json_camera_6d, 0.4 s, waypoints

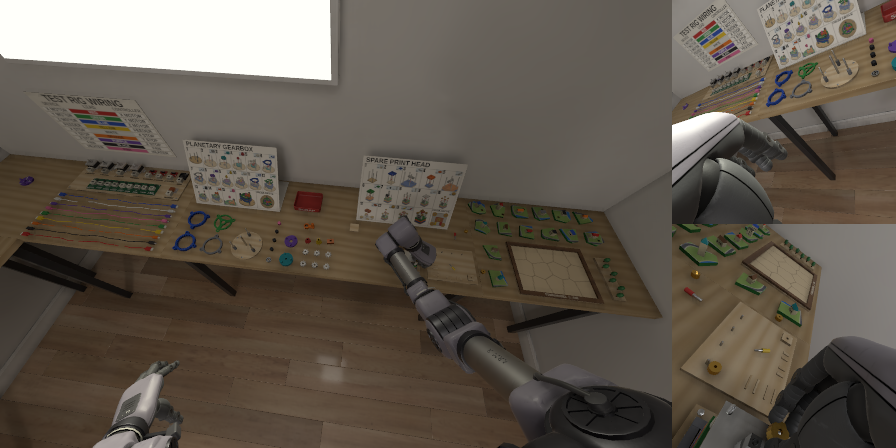R 317 133 927, -1 52 86, 97 21 -12, 10, tips 14 35 124, 22 60 125, 5 59 125, -12 41 57, -27 39 52. L -380 394 567, 0 53 85, 47 75 -47, 96, tips 15 12 123, 26 -105 124, 5 -106 125, -16 -106 122, -40 -102 103. Base. Head -28 58. Camera 961, 0 -53 -85
{"right": {"position": [0.317, 0.133, 0.927], "rotation": [0.236, -0.831, 0.504, 0.972, 0.205, -0.117], "gripper": 0.010, "thumb": [0.014, 0.035, 0.124], "index": [0.022, 0.060, 0.125], "middle": [0.005, 0.059, 0.125], "ring": [-0.012, 0.041, 0.057], "little": [-0.027, 0.039, 0.052]}, "left": {"position": [-0.380, 0.394, 0.567], "rotation": [0.883, -0.397, 0.249, 0.469, 0.750, -0.467], "gripper": 0.096, "thumb": [0.015, 0.012, 0.123], "index": [0.026, -0.105, 0.124], "middle": [0.005, -0.106, 0.125], "ring": [-0.016, -0.106, 0.122], "little": [-0.040, -0.102, 0.103]}, "base": [0.000, 0.000, 0.000], "head": [-0.488, 1.013]}

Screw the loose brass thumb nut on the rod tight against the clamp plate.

{"right": {"position": [0.318, 0.133, 0.926], "rotation": [0.436, -0.768, 0.470, 0.900, 0.369, -0.231], "gripper": 0.000, "thumb": [0.017, 0.045, 0.121], "index": [0.021, 0.053, 0.123], "middle": [0.005, 0.056, 0.124], "ring": [-0.011, 0.041, 0.057], "little": [-0.027, 0.039, 0.051]}, "left": {"position": [-0.381, 0.394, 0.567], "rotation": [0.883, -0.398, 0.248, 0.469, 0.749, -0.468], "gripper": 0.096, "thumb": [0.015, 0.012, 0.123], "index": [0.026, -0.105, 0.124], "middle": [0.005, -0.106, 0.125], "ring": [-0.016, -0.106, 0.122], "little": [-0.040, -0.102, 0.103]}, "base": [0.000, 0.000, 0.000], "head": [-0.482, 1.014]}
